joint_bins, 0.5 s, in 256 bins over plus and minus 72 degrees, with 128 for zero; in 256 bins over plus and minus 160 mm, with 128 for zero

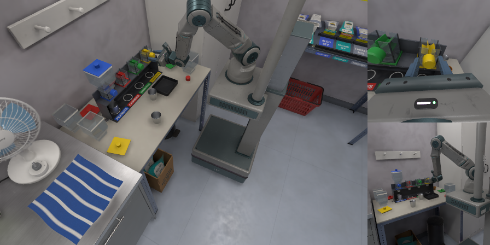R joints -50 44 -32 136 26 -60 2, 591 96 176, 96 -11 -25, -4 -96 26, 48. Torso joints 550. Base. Camera -49 995 940, 25 -54 -80, -90 -43 0

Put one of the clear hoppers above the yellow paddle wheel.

123 115 128 139 129 136 124 110 128 128 128 128
